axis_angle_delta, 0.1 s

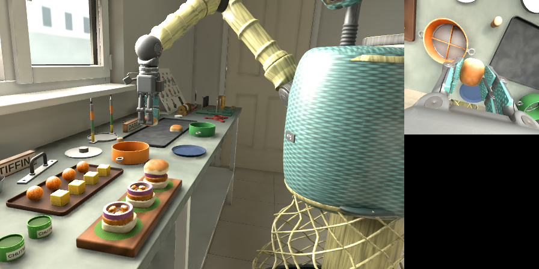R 650 -162 130, 0 -2 -100, -34 -94 2, 47. Camera 640 855 331, -17 -95 -24, -99 16 5

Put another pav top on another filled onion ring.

position: 0.3 6.7 0.0; rotation: 0.97 -0.22 0.09 0.5; gripper: 4.5
